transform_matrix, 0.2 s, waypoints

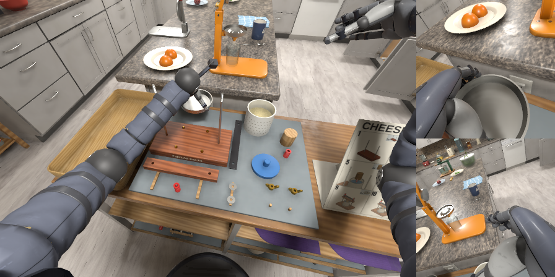R 588 -272 439, 44 69 -58, 85 -53 0, 96, tips 15 -12 123, 21 106 124, 4 106 125, -13 107 122, -28 104 102. L 709 72 133, 23 -30 -93, -80 -61 -1, 96, tips 16 24 117, 22 -120 116, 4 -118 119, -13 -114 118, -28 -107 101. Base. Head 2 51. Camera 128 2 598, 63 2 -77, 4 -100 0
right matrix: 0.306 0.845 0.438 0.588 0.487 -0.534 0.691 -0.272 0.818 0.001 -0.575 0.439; gripper: 0.096; thumb: 0.015 -0.012 0.123; index: 0.021 0.106 0.124; middle: 0.004 0.106 0.125; ring: -0.013 0.107 0.122; little: -0.028 0.104 0.102
left matrix: 0.559 -0.796 0.233 0.709 -0.738 -0.606 -0.297 0.072 0.378 -0.005 -0.926 0.133; gripper: 0.096; thumb: 0.016 0.024 0.117; index: 0.022 -0.120 0.116; middle: 0.004 -0.118 0.119; ring: -0.013 -0.114 0.118; little: -0.028 -0.107 0.101
base: 0.000 0.000 0.000
head: 0.038 0.884

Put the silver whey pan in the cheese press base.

right matrix: 0.306 0.845 0.438 0.587 0.488 -0.534 0.690 -0.272 0.818 0.002 -0.576 0.439
left matrix: 0.520 -0.826 0.217 0.664 -0.766 -0.563 -0.309 0.068 0.377 -0.005 -0.926 0.137; thumb: 0.011 0.016 0.119; index: 0.021 -0.106 0.122; middle: 0.004 -0.109 0.121; ring: -0.013 -0.110 0.119; little: -0.027 -0.107 0.101
head: 0.039 0.883
